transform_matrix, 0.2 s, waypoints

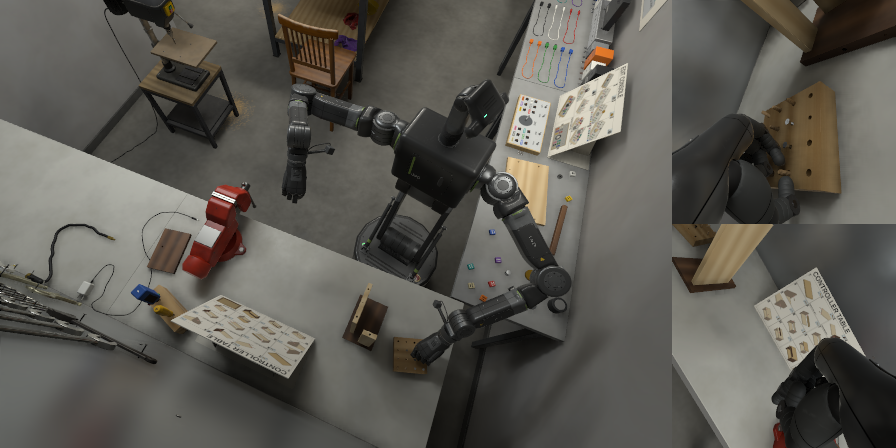R 399 -331 332, 10 -14 -98, 82 58 0, 0, tips 21 44 80, 18 47 124, 6 44 74, -10 40 66, -23 39 60. L 545 323 29, 21 18 -96, -86 51 -9, 5, tips 17 -33 106, 18 -61 108, 6 -43 74, -10 -40 66, -21 -39 60. Base. Camera 785 110 1380, -33 -24 -91, -57 82 -1
right matrix: -0.567 0.818 0.101 0.399 0.805 0.576 -0.142 -0.331 -0.174 0.001 -0.985 0.332; gripper: 0.000; thumb: 0.021 0.044 0.080; index: 0.018 0.047 0.124; middle: 0.006 0.044 0.074; ring: -0.010 0.040 0.066; little: -0.023 0.039 0.060
left matrix: -0.470 -0.857 0.209 0.545 -0.843 0.506 0.181 0.323 -0.261 -0.091 -0.961 0.029; gripper: 0.005; thumb: 0.017 -0.033 0.106; index: 0.018 -0.061 0.108; middle: 0.006 -0.043 0.074; ring: -0.010 -0.040 0.066; little: -0.021 -0.039 0.060
base: 0.000 0.000 0.000

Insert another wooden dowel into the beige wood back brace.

right matrix: -0.567 0.818 0.101 0.399 0.805 0.576 -0.141 -0.331 -0.174 0.001 -0.985 0.331; thumb: 0.022 0.044 0.081; index: 0.017 0.047 0.125; little: -0.022 0.039 0.061
left matrix: -0.470 -0.857 0.210 0.546 -0.843 0.506 0.180 0.323 -0.261 -0.092 -0.961 0.029; gripper: 0.000; thumb: 0.017 -0.037 0.106; index: 0.018 -0.056 0.108; middle: 0.006 -0.044 0.074; ring: -0.010 -0.040 0.067; little: -0.022 -0.039 0.059
